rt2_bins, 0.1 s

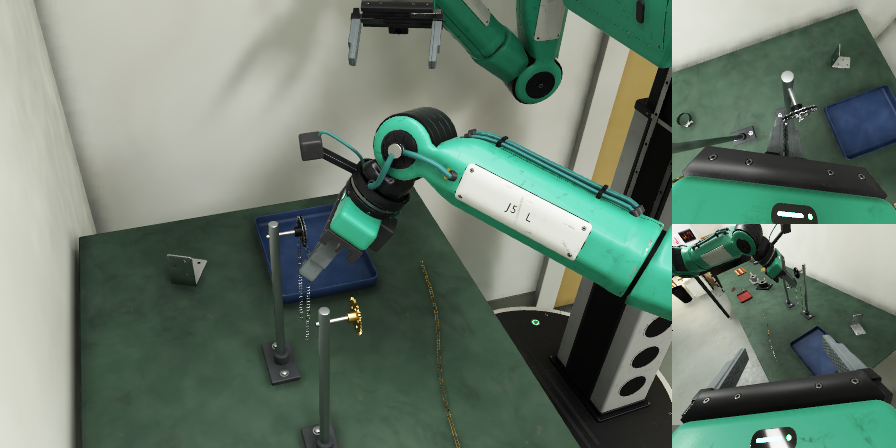R 399 -128 1113, 41 78 -48, 87 -49 -5, 110. L 625 172 1011, 50 -18 -85, -52 -84 -13, 4. Camera 811 765 1583, -26 -73 -63, -94 33 1

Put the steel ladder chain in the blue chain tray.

0 128 128 128 128 128 128 0 125 128 131 128 128 128 255
